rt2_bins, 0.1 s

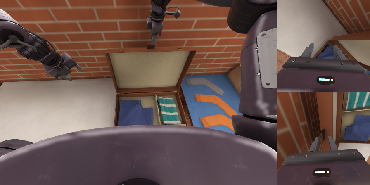R 664 -109 515, 19 1 -98, -98 0 -19, 32. L 472 336 449, 27 -1 -96, 60 -78 18, 69. Base. Camera 123 -1 848, 48 -2 -88, -4 -100 0

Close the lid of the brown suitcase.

0 129 129 126 128 128 128 181 128 128 128 128 128 128 95 128 128 128
